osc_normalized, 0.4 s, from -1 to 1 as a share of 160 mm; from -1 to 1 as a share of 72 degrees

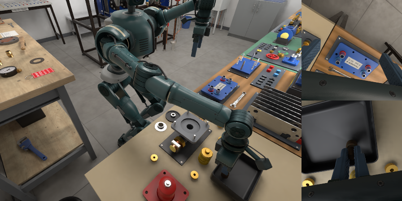R 645 -454 832, 17 -6 -98, -34 -94 0, 11. L 395 10 1022, 0 0 -100, 0 100 0, 110. Base. Camera 507 -778 1354, -31 67 -67, 90 43 1

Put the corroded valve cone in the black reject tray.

[0.000, -0.004, -0.004, 0.003, 0.003, -0.001, 0.53, 0.000, 0.000, 0.000, 0.000, 0.000, 0.000, -1.00, 0.000, 0.000, 0.000]
